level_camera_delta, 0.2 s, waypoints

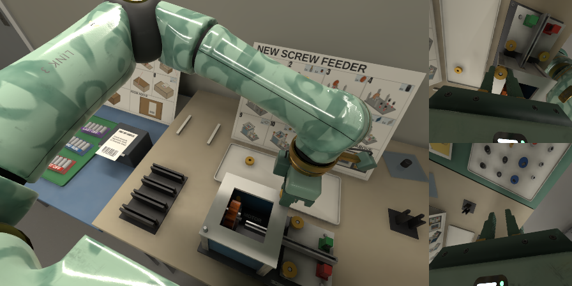R 546 323 31, 0 100 0, 26 0 -96, 22. L 149 397 198, -2 100 1, -33 0 -95, 25. Base. Camera 1384, 0 76 65, 100 0 0

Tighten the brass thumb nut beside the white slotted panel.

R500500500 L500501498498557500491 B500500500
